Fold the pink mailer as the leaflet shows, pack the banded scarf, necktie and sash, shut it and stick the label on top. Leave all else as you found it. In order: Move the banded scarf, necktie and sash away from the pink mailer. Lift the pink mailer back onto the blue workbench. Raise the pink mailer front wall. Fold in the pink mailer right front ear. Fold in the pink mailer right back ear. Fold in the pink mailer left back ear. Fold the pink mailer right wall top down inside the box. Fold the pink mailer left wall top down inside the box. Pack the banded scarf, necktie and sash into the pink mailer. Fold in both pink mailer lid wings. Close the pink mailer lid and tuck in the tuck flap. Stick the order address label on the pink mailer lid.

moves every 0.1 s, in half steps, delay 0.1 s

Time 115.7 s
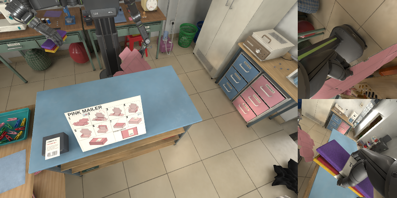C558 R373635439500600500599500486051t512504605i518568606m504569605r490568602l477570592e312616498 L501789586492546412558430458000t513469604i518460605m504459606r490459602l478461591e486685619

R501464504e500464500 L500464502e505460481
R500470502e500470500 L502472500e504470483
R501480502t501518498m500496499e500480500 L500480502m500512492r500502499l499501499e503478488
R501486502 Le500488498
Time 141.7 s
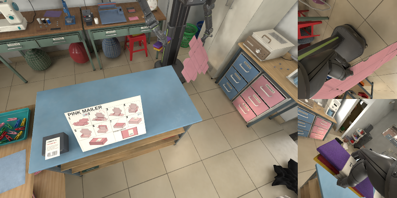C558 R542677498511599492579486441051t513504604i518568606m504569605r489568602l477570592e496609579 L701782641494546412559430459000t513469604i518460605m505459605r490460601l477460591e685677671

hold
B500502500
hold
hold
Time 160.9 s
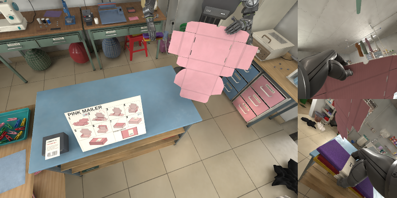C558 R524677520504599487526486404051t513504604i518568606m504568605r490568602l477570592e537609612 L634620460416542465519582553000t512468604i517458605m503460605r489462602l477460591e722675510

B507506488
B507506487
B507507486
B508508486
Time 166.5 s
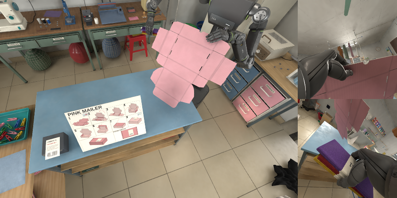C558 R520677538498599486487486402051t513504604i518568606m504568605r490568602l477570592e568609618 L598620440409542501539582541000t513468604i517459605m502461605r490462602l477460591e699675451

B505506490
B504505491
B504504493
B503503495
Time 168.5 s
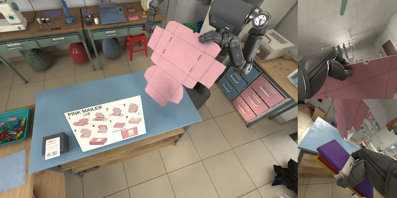C558 R521677544497599487475486404051t513504604i518568606m504568605r490568602l477570592e578609617 L585620437410542512543582536000t513468604i517459605m502461605r490462602l477460591e687675435

B508507486
B507507487
B506506488
B506506490
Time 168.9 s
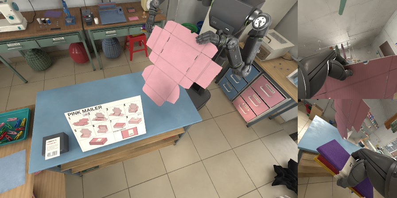C558 R521677545496599487471486405051t513504604i518568606m504568605r490568602l477570592e581609616 L581620436411542516545582535000t513468604i517459605m502461605r490462602l477460591e683675430

B505505491
B504504492
B503503494
Rt500519499m501496499r499497500 B502502496
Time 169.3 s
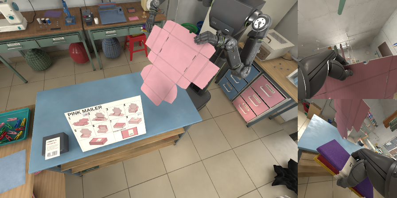C558 R521677546496599487468486406051t513504604i518568606m504568605r490568602l477570592e584609616 L579620435411542518546582533000t513468604i517459605m502461605r490462602l477460591e680675427

Li497528482m502510494r500503498
B501501499
Lm502509495 B502501498
Lm500506497 B502502495
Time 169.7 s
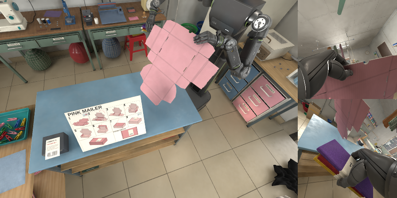C558 R521677547496599487468486406051t513504604i518568606m504568605r489568602l477570592e584609616 L578620436411542519546582533000t513468604i517459605m504460605r490462602l477460591e679675426

B503503493
Lm501508495 B505505491
B506506489
Lm500507496 B507507487
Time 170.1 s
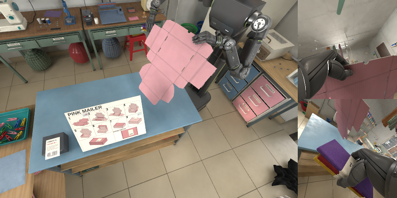C558 R521677548495599487465486407051t513504604i518568606m504568605r489568602l477570592e586609615 L576620435412542521547582532000t513468604i517459605m504460605r490462602l477460591e676675423

B508508485
B509509484
Lm502509495 B510510482
Lm502510494 B511510480
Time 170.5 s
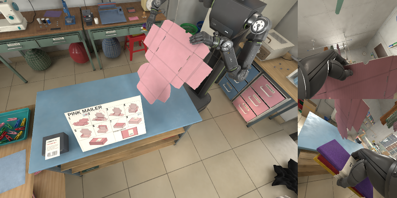C558 R522677550495599487462486409051t513504604i518568606m504568605r489568602l477570592e589609614 L572620435413542524548582530000t513468604i517459605m502460605r490462602l477460591e672675420

B512511479
B512511478
Lm501508495 B513512477
B513512477
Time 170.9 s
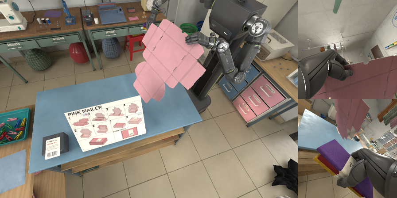C558 R523677553494599488455486412051t513504604i518568606m504568605r489568602l477570592e594609612 L564620435415542530550582527000t513468604i517459605m504460605r490462602l477460591e663675412

Lm500507496 B513512477
B513512477
Lt500466481m501508495 B513512476
Lm503511493 B512512477
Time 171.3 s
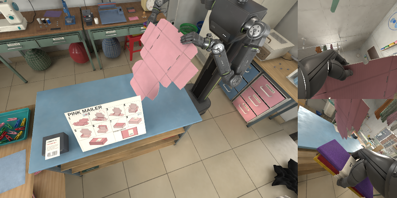C558 R524677556493599488449486415051t513504604i518568606m504568605r489568602l477570592e599609610 L557620435417542536552582523000t513468604i517459605m502460605r490462602l477460591e654675406

Rr501496499 B512512478
Lm502510494 B512511479
Lt500466480m501508495 B511511480
B510510481
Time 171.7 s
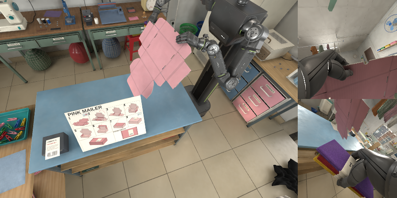C558 R525677558492599489444486418051t513504604i518568606m504568605r490568602l477570592e604609608 L551620435419542541553582520000t513469604i517459605m504460605r490462602l477460591e646675400

Lm500506497 B509509483
Li497528482m498502499 B509508484
B508507486
Lm499506497 B506506489
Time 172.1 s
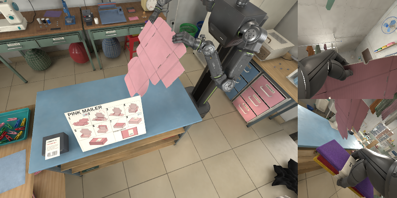C558 R526677560492599489440486421051t513504604i518568606m504568605r490568602l477570592e607609606 L546620436421542545554582517000t513468604i517458605m504459606r489461602l477460591e639675397

Lt500467481m500508495 B505505491
B504504493
B503502495
hold
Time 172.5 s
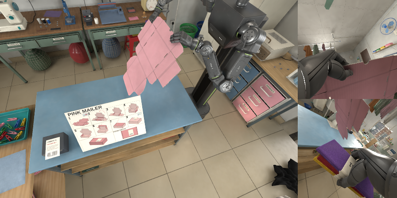C558 R527677561492599489439486422051t513504604i518568606m504568605r490568602l477570592e609609605 L544620437422542547554582516000t513468604i517458605m504460605r489461602l477460591e636675395

hold
Lm500506497
hold
hold
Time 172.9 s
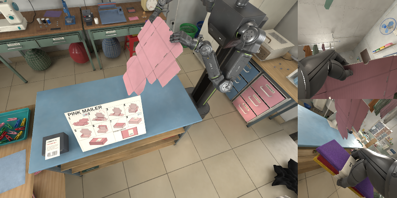C558 R527677561492599489439486422051t513504604i518568606m504568605r490568602l477570592e609609605 L544620437422542547554582516000t513468604i517458605m505460606r489461602l477460591e636675395

hold
hold
hold
R502502499 L504502499
R502512499e498514500 L504512499e498514500
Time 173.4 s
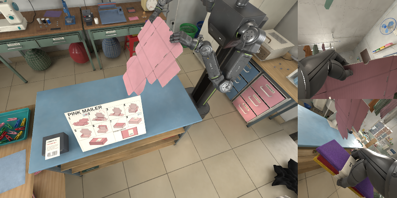C558 R526677561492599489439486422051t513504604i518568606m504568605r490568602l477570592e608609605 L544620437422542547554582516000t513468604i517458605m505460606r489461602l477460591e636675395

R504526499e498530500 L504526499e498528500
R504540499e500546500 L502542499e498544501
R502552499e498552500 L502554499e503552503
R502558499e496554499 L502560499e508556502
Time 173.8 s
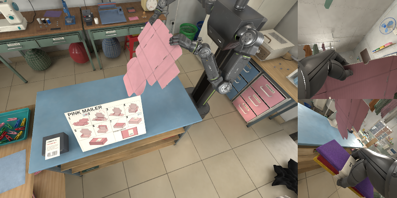C558 R527682561492599489439486422051t513504604i518568606m504568605r490568602l477570592e608613605 L544625437422542547554582516000t513468604i517458605m505460606r489461602l477460591e636679395

R502560499e494554499 L505560497e508556502
R502554499e498554500 L505556497e504554501
R502550499e498554500 L505554497e500554500
R504550499t501519499m499496499r500497500e500554500 L502552499e498554501
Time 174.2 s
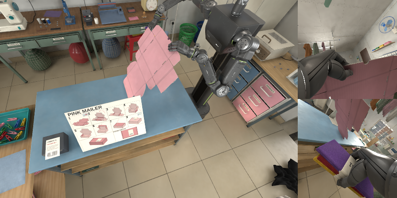C558 R526693561492599489439486422051t513504604i518568606m504568605r490568602l477570592e608623605 L544636437422542547554582516000t513468604i517458605m505459606r489461602l477460591e637689395

R504550499e500554500 L502552499e498552501
R502550499e500554500 L502550499e498552501
R502548499e498554500 L504550499t501467481m499507496r501505498e498552500
R502548499e498554500 L504550499e498552500
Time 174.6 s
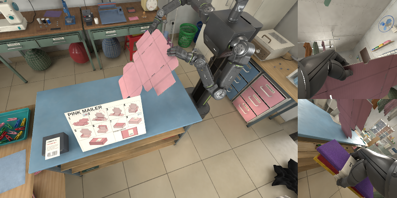C558 R527702561492599489439486422051t514504605i518568606m503568605r490568602l477570592e608632605 L544645437422542547554583516000t513468604i517459605m505459606r489461602l477460591e637698395

R502548499e498552500 L502550499e498552500
R502550499e498552500 L502550499m501509494r502506497e498552501
R502548499e498552500 L502550499e498552501
R502544499e500552500 L502546499e494550500
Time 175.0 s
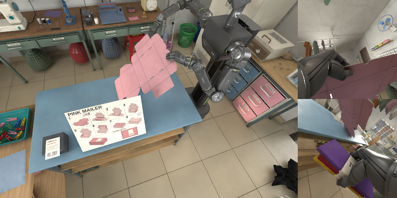C558 R527711561492599489439486422051t514504605i518568606m503568605r490568602l477570592e608641605 L544654437422542547554583516000t512469604i517459605m502460605r489461603l477460591e637707395

R502534500e504550501 L503536497t501466481m503510494e488546497
R502522499e502536500 L505524497e490530498
Le494516500
L504502499
